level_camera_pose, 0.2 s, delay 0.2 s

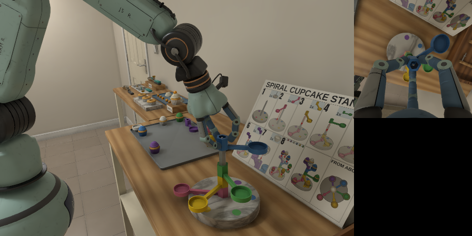R 90 269 579, 33 94 10, 31 0 -95, 24, tips 0 -20 146, 19 11 146, -17 9 146. Base. Camera 1344, -3 33 94, 100 8 0
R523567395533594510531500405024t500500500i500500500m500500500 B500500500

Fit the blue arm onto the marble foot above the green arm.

R523578395532594511534500406009t499507497i496496498m506495497
